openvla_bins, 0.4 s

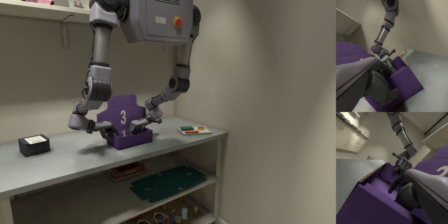R -209 158 1355, -34 94 -8, -70 -31 -64, 12, tips 15 28 124, 22 67 125, 5 43 74, -11 40 66, -27 37 59. L -308 147 1257, 38 79 49, -67 59 -45, 8, tips 16 -32 123, 22 -66 125, 5 -44 70, -11 -41 62, -27 -38 56. Base. Camera 461, 0 -98 -21

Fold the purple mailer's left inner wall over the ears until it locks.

128 128 128 128 128 128 107 127 127 127 128 128 128 128 128 128 128 128 128 128 128 128 128 131 128 128 128 128 0 129 122 127 128 135 126 128 128 127 128 128 127 128 128 127 128 128 128
